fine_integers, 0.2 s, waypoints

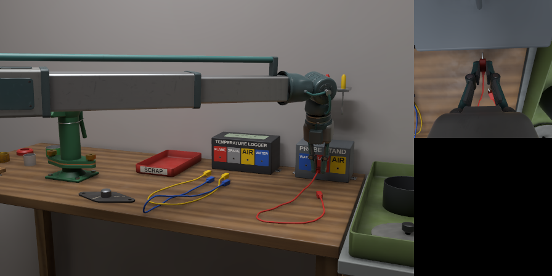R 906 527 52, 6 25 -97, 97 -25 0, 12. Base. Camera 791 -766 400, -14 97 -21, 99 14 -1
90607,52749,5207,-23449,-18178,-3052,1177,0,0,0

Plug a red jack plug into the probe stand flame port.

90678,52894,5208,-23477,-18021,-3106,46,-17,7,-1
